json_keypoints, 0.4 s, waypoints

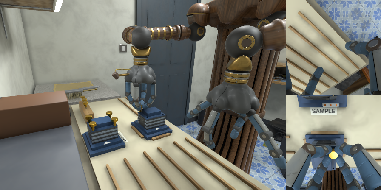R 664 84 129, -1 -2 -100, -67 -74 2, 20, tips 0 -19 179, 19 -1 179, 0 20 178, -20 1 179. L 531 409 115, 0 0 -100, -100 -6 0, 88, tips 0 54 179, 146 0 158, 0 -54 179, -146 0 157. Camera 951 687 391, -42 -85 -31, -90 44 2
{"right": {"points": [665.4, 85.9, 248.8, 677.4, 98.7, 128.4, 650.9, 69.3, 129.2], "thumb": [0.0, -18.8, 178.7], "index": [18.7, -0.7, 179.1], "middle": [-0.1, 20.3, 178.5], "ring": [-20.2, 0.6, 178.5]}, "left": {"points": [530.7, 409.3, 234.7, 476.7, 405.6, 114.7, 584.9, 411.8, 114.8], "thumb": [0.0, 53.9, 178.6], "index": [145.9, 0.1, 157.5], "middle": [0.2, -54.0, 178.6], "ring": [-145.7, 0.1, 157.2]}}

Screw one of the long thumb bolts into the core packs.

{"right": {"points": [669.7, 77.7, 246.6, 675.6, 82.7, 126.2, 651.4, 81.0, 127.4], "thumb": [-1.0, -8.5, 173.1], "index": [3.7, 0.2, 171.1], "middle": [-0.5, 4.9, 170.0], "ring": [-4.7, 1.2, 170.0]}, "left": {"points": [531.8, 409.1, 234.8, 477.7, 405.0, 114.9, 585.6, 411.3, 114.7], "thumb": [0.0, 53.6, 178.7], "index": [146.4, 0.1, 157.1], "middle": [0.2, -53.6, 178.8], "ring": [-145.5, 0.1, 157.9]}}
